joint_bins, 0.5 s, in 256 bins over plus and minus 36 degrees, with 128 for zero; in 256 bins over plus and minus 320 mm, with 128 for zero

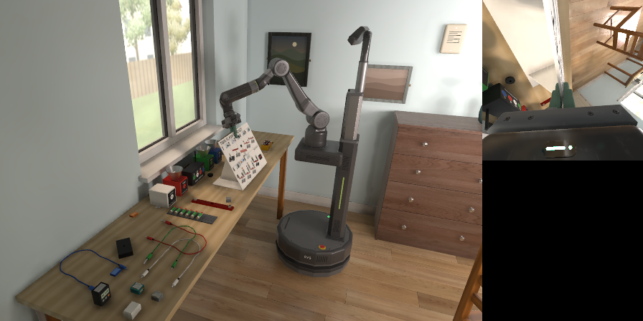R joints -34 48 62 37 81 -56, 485 387 243, -43 42 -79, -87 4 49, 3. Torso joints 520. Base. Camera -171 2071 870, 32 -86 -40, -94 -35 1

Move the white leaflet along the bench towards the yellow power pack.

127 119 124 127 138 136 2 128 128 128 128
